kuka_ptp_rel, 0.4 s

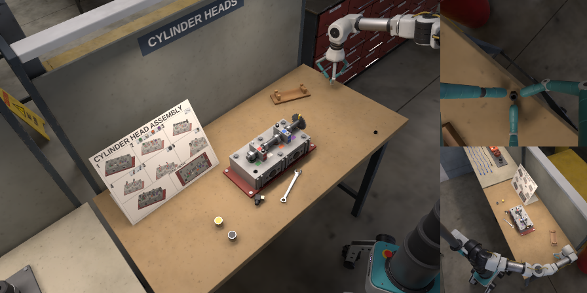R joints 54 64 -64 42 -95 73 -8, 512 -654 828, 0 0 -100, -96 29 0, 26, tips 0 -19 167, 16 9 168, -17 10 167. Torso joints 440. Base. Camera 398 783 1952, 32 -58 -75, -92 -38 -10

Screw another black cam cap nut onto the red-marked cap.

PTP_REL {A1 -0.27, A2 -0.25, A3 0.01, A4 -0.37, A5 0.08, A6 -0.33, A7 -0.18}
GRIP(25.6)
